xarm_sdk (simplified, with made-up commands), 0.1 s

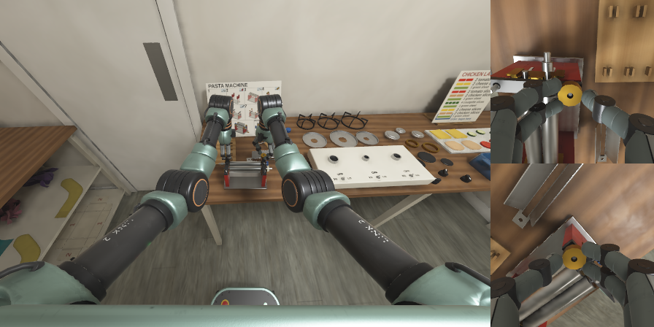R 656 -81 133, 0 0 -100, -62 -78 0, 19, tips 0 -18 145, 12 18 147, -12 18 147. L 658 80 132, 0 0 -100, 100 -1 0, 19, tips 0 18 146, 12 -19 147, -12 -16 147. Base. Head 0 49. Camera 134 0 671, 65 0 -76, 0 -100 0
right.set_servo_cartesian([656.3, -81.1, 133.3, -179.9, 0.1, -38.6])
right.set_gripper_position(130)
right.move_thumb(0.0, -18.4, 145.4)
right.move_index(11.5, 17.7, 147.2)
right.move_middle(-11.5, 18.3, 146.7)
left.set_servo_cartesian([657.6, 80.2, 131.6, 179.8, 0.2, 89.3])
left.set_gripper_position(127)
left.move_thumb(0.0, 18.3, 145.6)
left.move_index(11.5, -18.9, 147.0)
left.move_middle(-11.5, -16.4, 146.7)
base.move(0.0, 0.0, 0.0)
head.move(0.1, 49.0)

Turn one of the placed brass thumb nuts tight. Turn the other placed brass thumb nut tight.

right.set_servo_cartesian([654.9, -80.4, 133.3, -179.9, 0.1, -9.1])
right.set_gripper_position(173)
right.move_thumb(0.0, -21.3, 144.9)
right.move_index(11.5, 19.6, 146.5)
right.move_middle(-11.5, 21.9, 145.6)
left.set_servo_cartesian([656.6, 81.1, 132.0, 179.9, 0.2, 97.5])
left.set_gripper_position(187)
left.move_thumb(0.0, 23.0, 145.6)
left.move_index(11.5, -21.8, 147.0)
left.move_middle(-11.5, -22.4, 146.7)
